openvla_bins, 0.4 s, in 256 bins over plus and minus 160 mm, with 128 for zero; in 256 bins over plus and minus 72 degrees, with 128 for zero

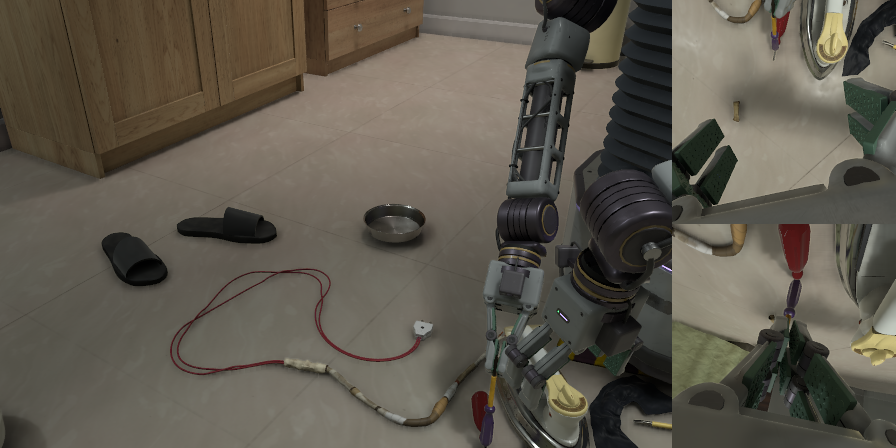R 239 205 912, -29 91 -30, 92 17 -36, 4. L 264 177 720, -5 78 62, 91 -22 34, 112. Camera 756, -2 -87 -49

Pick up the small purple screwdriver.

129 127 124 133 127 126 1 128 128 128 128 128 128 255
